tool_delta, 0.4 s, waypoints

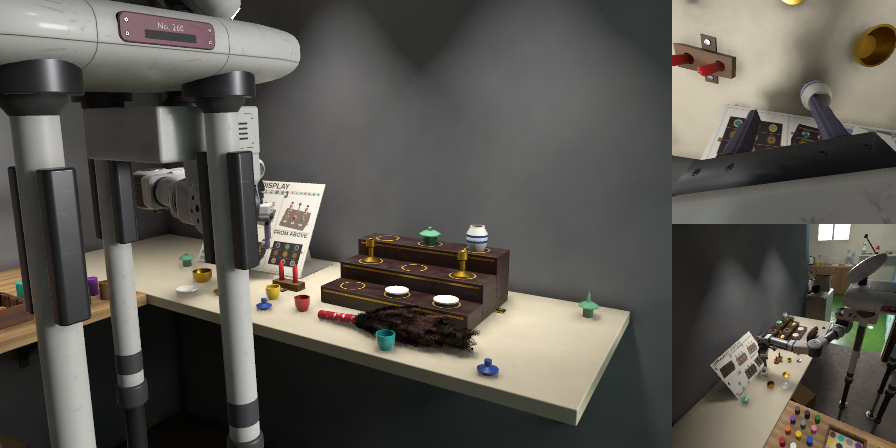R -248 380 1613, 0 100 0, -99 0 15, 69. Base. Camera 485, 0 20 98, 100 2 0

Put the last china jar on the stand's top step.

R484555506499500494500 B500500500
